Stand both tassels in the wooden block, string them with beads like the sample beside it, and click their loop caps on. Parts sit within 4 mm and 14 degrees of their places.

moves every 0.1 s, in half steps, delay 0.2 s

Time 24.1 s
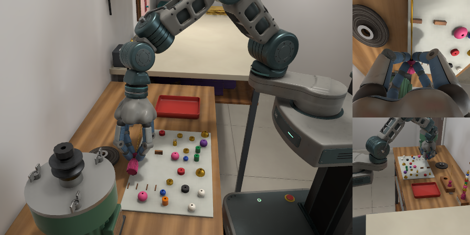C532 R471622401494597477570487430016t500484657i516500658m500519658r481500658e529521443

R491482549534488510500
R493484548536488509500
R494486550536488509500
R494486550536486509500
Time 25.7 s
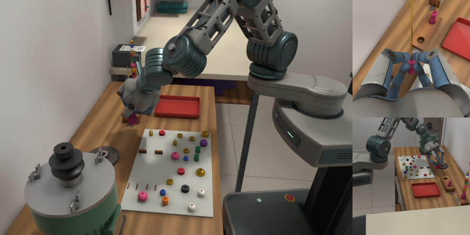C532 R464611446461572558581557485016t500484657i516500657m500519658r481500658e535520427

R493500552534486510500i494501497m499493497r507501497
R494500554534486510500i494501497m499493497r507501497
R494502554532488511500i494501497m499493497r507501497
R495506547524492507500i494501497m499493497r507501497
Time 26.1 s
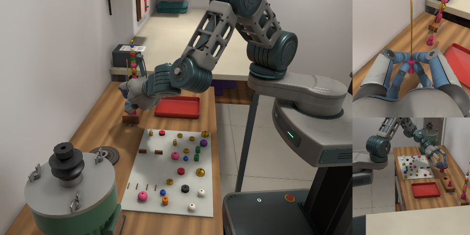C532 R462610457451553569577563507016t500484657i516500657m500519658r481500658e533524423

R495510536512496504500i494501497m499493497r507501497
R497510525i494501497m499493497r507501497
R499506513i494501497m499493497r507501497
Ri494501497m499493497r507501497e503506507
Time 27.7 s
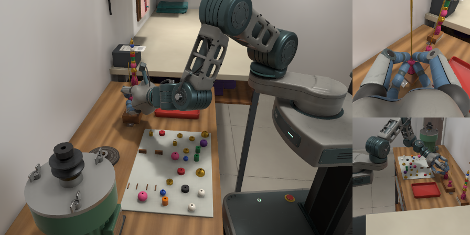C532 R461616467445541573574565519016t500484657i516500657m500519658r481500658e528535422

R500502500i494502498m499493497r507502497
Ri494502497m499493497r507502497
Ri494502497m499493497r507502497
Ri494502497m499493497r507502497
R500504500i495502497m499493497r507502497
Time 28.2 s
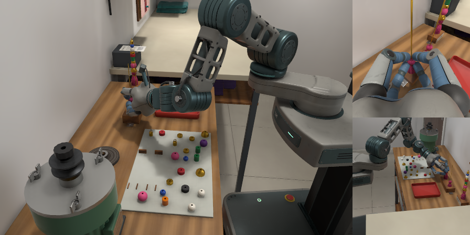C532 R461617467445541573574565519016t500484657i516500657m500519658r481500658e527536422

R500512500i495502497m499493497r507502497
R500518500i495502497m499493497r507502497
R500518500i495502498m499493497r507502497
R500516500i495502498m499493497r507502497
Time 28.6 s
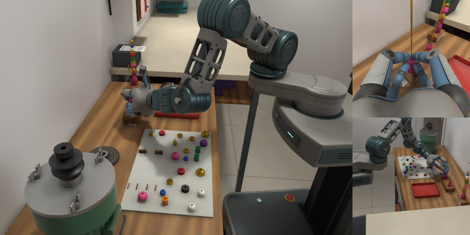C532 R461619467445541573574565519016t500484657i516500657m500519658r481500658e527536421

R500512500i495502498m499493497r507502497
R500506500i494502498m499493497r507502497
R500502500i494502498m499493497r507502497
Ri495502497m499493497r507502497
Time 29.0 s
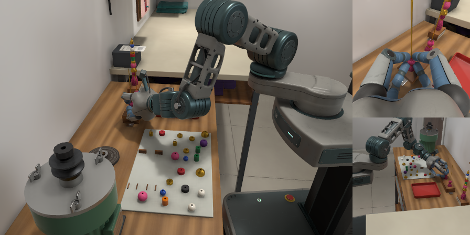C532 R461622467445541573574565519016t500484657i517500657m500519658r481500658e526539420

Ri495502497m499492497r507502497
Rt500502499i495502497m499492497r507502497
Rt500501499i496501498m499495497r505501497
Rt500501500i499500500m500498499r502500499
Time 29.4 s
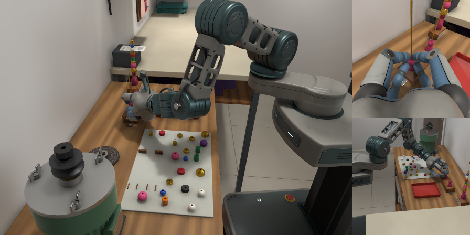C532 R461622467445541573574565519016t500484657i517500657m500519658r481500658e525539420

Rt500499500i501500500m500501500r499500500
Rt500497500i503500500m500503500r497500500
Rt500495500i505500500m500505500r495500500
Rt500490500i510500500m500510500r491500500
Ri508500500m500506500r494500500
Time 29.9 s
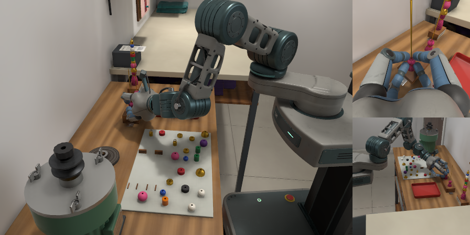C532 R461622467445541573574565519020t500482657i519500657m500521658r479500658e525539420

hold
hold
hold
R503498497
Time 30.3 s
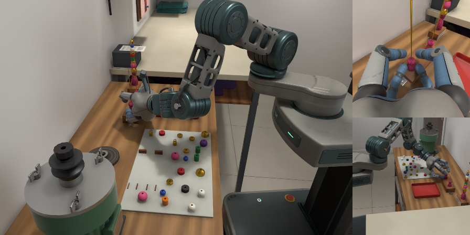C532 R461622467445541573574565519036t500473657i527500657m500528658r473500658e525539420

R514490481
R525480466
R532474461496508501500
R534476467491516504500
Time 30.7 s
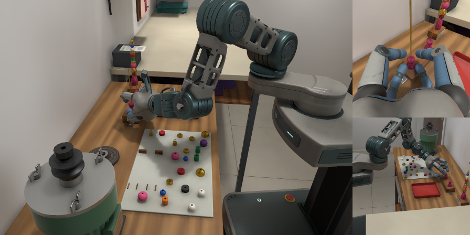C532 R463621464445541573573565519036t500473657i527500657m500528658r472500658e526539419

R532482477485524506500
R528490484481528507500
R529496491480530508500
R529498493480532508500
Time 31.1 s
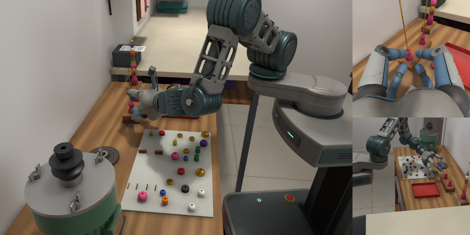C532 R470617458452545576573568505036t500472657i527500657m500528658r472500658e531533416

R529498491480532510500
R528498489480530510500
R529498491480530508500
R529500493480530508500e511486522
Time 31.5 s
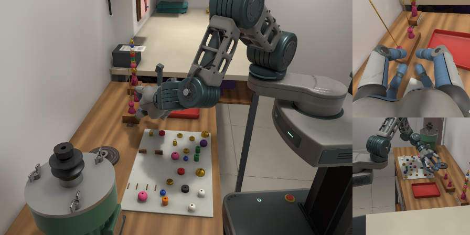C532 R476617456466553577566572479036t500472657i527500657m500528658r472500658e533529416

R528500493480530508500
R527500492480530508500
R529500491480532508500
R529502493480532510500
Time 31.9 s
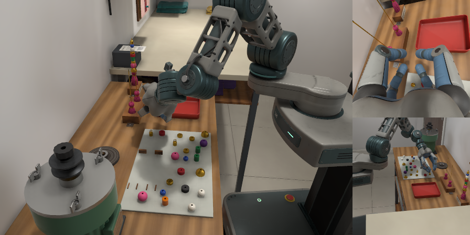C532 R483617455479563575555571456036t500472657i527500657m500528658r472500658e535526420

R529502493480530510500
R529502493480530508500
R529500493480530508500
R529500493480530508500
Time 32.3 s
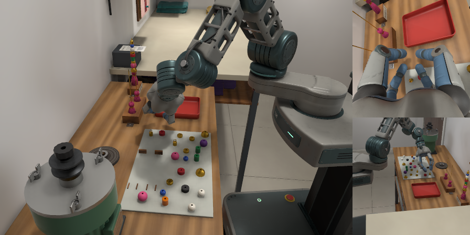C532 R489617452490572568537566435036t500472657i527500657m500528658r472500658e537522425

R529502493480530508500
R529502493478530509500
R529502493478530509500
R531500492480530508500
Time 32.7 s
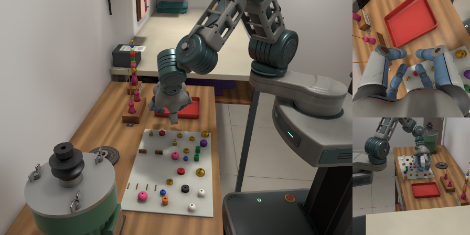C532 R496618451499581558517558420036t500472657i527500657m500528658r472500658e540518432

R529502493480530508500
R529502493480530508500
R530502495478530509500
R529502493478532509500
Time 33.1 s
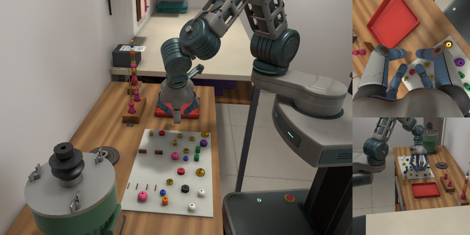C532 R502618449504589545496546411036t500472657i527500657m500528658r472500658e545514440

R529502493478532509500e533490549
R529502493480530508500
R532502494480530508500
R531502492478530509500
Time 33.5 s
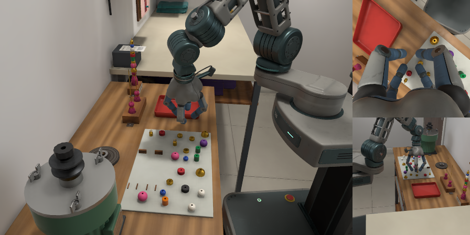C532 R508619447506595530473531409036t500472657i527500657m500528658r472500658e551510450

R531502492478530509500
R532502494478530509500
R530502495480530508500
R531500492480528508500
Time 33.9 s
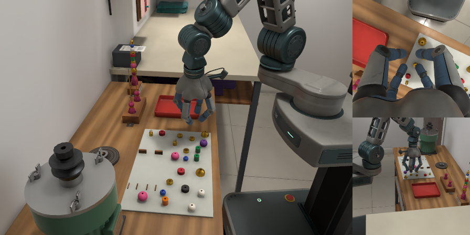C532 R515620445505599515452515414036t500472657i527500657m500528658r472500658e559507458

R537500490483522507500
R539502491489516504500
R526502494494508502500
hold
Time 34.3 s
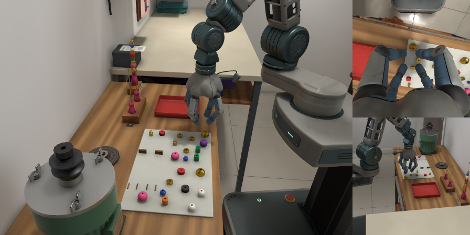C532 R522620442500600502436501423036t500472657i527500657m500528658r472500658e567505465

hold
R500500500
hold
R500516500
R500546500
